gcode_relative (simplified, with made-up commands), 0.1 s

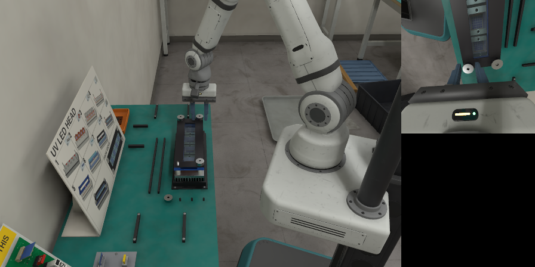R 457 -125 897, 0 0 -100, 95 31 0, 32. Base. Camera 86 811 1600, 29 -74 -61, -93 -36 -1

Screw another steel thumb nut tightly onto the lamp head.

G91 G1 X0.0 Y0.0 Z0.0 A0.0 B-0.1 C12.7 S32.3
